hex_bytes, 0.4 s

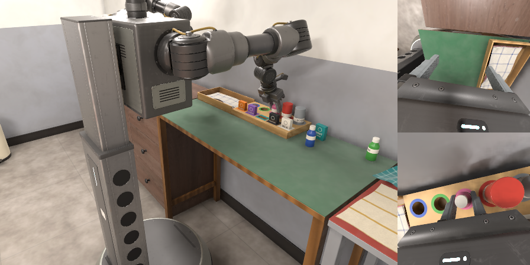R 354 494 1238, 38 88 29, 59 1 -81, 33. L -75 380 1447, 1 100 0, 88 -1 47, 110. Base. Camera 547, -1 44 90, 100 2 0

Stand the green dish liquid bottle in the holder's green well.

80A80A7A3800800800915800800800800800800000800800800
